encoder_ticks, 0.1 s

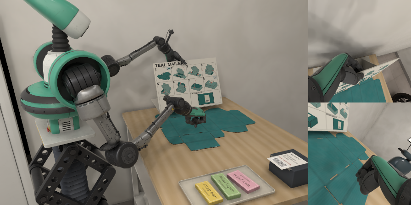R joints 15 13 -14 105 7 -64 19, 557 -156 79, 21 10 -97, 98 1 22, 0, tips 21 44 80, 17 47 124, 6 43 74, -10 40 66, -22 39 60. L joints 74 14 -24 47 24 -72 103, 775 219 301, 57 -60 -56, -34 -79 51, 0, tips 15 -38 124, 22 -50 125, 5 -51 123, -13 -51 122, -27 -49 109. Torso joints 318. Base. Camera -168 -1026 624, 46 81 -35, 86 -51 -5
2216,2192,1893,3241,2125,1324,2262,0,21,44,80,17,47,124,6,43,74,-10,40,66,-22,39,60,2886,2206,1779,2586,2325,1230,3224,0,15,-38,124,22,-50,125,5,-51,123,-13,-51,122,-27,-49,109,318,0,0,2048

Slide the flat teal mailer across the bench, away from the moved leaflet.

2335,2192,1863,3154,2055,1147,2396,0,20,44,80,17,47,124,6,43,74,-9,40,66,-22,39,59,2886,2206,1780,2588,2327,1228,3224,0,18,-67,110,20,-38,120,5,-46,121,-12,-48,120,-28,-49,109,317,0,0,2048
